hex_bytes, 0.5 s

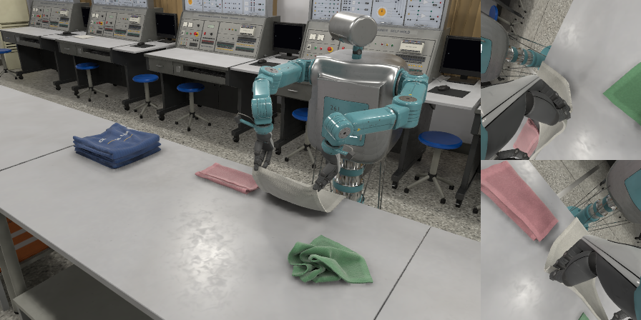R 63 646 1317, -25 84 -47, 51 53 68, 0, tips 17 35 125, 21 51 126, 5 49 127. L 250 647 1177, -55 81 -21, -52 -53 -67, 0, tips 15 -39 125, 21 -49 125, 4 -48 126. Base. Camera 1598, 0 42 91, 100 0 0

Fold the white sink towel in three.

800800800800800800FFF800800800800800800800800800800800800800800800FFF8008008008008008008008008007F3800800
